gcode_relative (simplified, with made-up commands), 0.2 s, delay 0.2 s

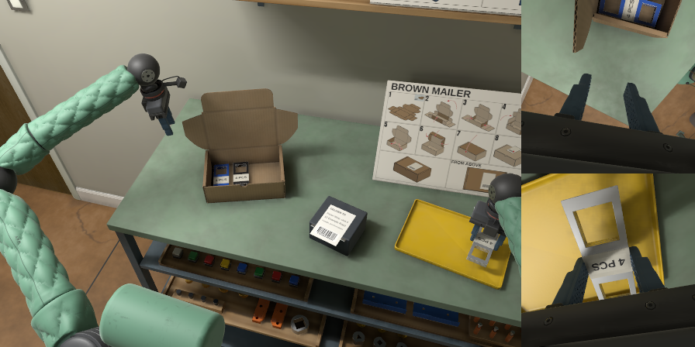R 696 -622 984, 0 0 -100, -26 -96 0, 51. L 746 330 1162, 3 -14 -99, -94 -34 2, 42. Base. Camera -196 -347 2100, 64 26 -73, 31 -95 -7

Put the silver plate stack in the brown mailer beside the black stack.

T1 G91 G1 X6.5 Y38.8 Z17.3 A0.1 B-0.1 C2.0 S41.2
T2 G91 G1 X0.1 Y0.3 Z-0.2
